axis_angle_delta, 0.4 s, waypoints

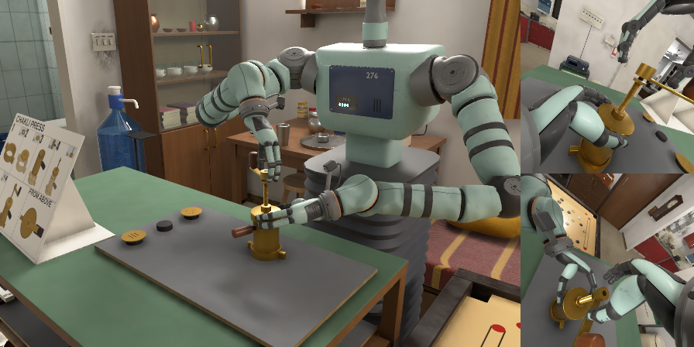R 488 -1 206, 1 -3 -100, 53 85 -2, 57, tips 13 4 105, 20 74 105, 6 74 105. L 488 6 108, 17 -94 -31, -98 -18 0, 59, tips 13 -4 105, 21 -75 105, 6 -75 105. Base. Camera 1152 536 494, -73 -61 -32, -64 77 -1

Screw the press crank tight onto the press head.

right position: 0.1 0.0 0.4; gripper: 5.8; thumb: 0.0 0.1 0.0; index: 0.0 0.0 0.0; middle: 0.0 0.0 0.0
left position: 0.0 0.0 0.0; rotation: -0.19 0.79 0.58 0.1; gripper: 4.4; thumb: 0.3 -3.8 -0.8; index: -0.3 2.3 -0.3; middle: 0.0 1.7 -0.3
base: 0.0 0.0 0.0
